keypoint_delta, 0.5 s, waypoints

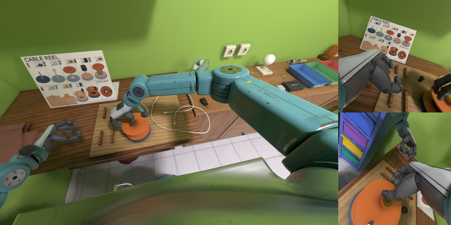R -207 467 260, -4 100 -2, -98 -5 -20, 38, tips 27 18 125, 24 71 125, 6 71 125. L -382 438 221, 63 54 56, 66 0 -75, 17, tips 17 -24 106, 17 -70 108, 6 -44 74. Base. Camera 1414, 0 82 57, 100 0 0

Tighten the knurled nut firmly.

R528500515493500501507501503t481506499i500500500m500500500 L499501502504500496498500503t500501501i500500500m500500499 B500500500
